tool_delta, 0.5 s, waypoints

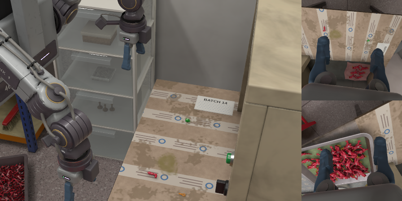R -144 743 616, 0 100 0, 42 0 91, 72. L -39 646 988, 0 100 0, 42 0 91, 72. Base. Camera 936, 1 63 78, 100 -1 0

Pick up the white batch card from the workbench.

R502504501500500500500 L502504500 B499501501
